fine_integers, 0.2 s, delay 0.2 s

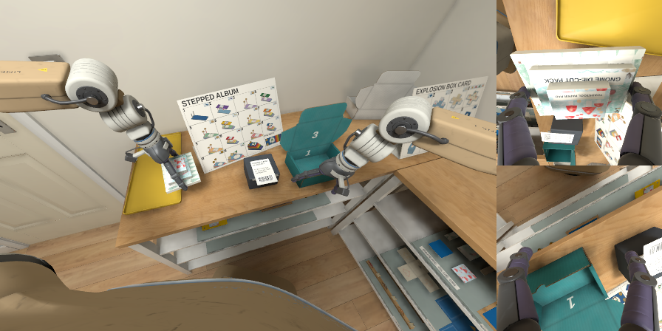R 448 -143 92, 10 24 -97, -2 97 24, 126, tips 0 -75 146, 0 74 147. L 388 319 130, 13 -17 -98, 80 61 0, 126, tips 0 77 145, 0 -76 145. Base. Head 12 50. Camera 95 18 573, 63 13 -77, 21 -98 0
44800,-14268,9159,-144,30166,3674,12610,0,-7458,14584,0,7442,14676,38834,31869,13025,13079,26423,-1413,12610,0,7677,14485,0,-7613,14518,0,0,0,2079,8737

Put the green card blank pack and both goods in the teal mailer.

44856,-14306,9117,-139,30172,3684,12610,0,-7474,14577,0,7434,14683,38896,31834,13061,13087,26433,-1412,12151,0,6443,14919,0,-5717,15111,5095,-11326,961,2074,8736
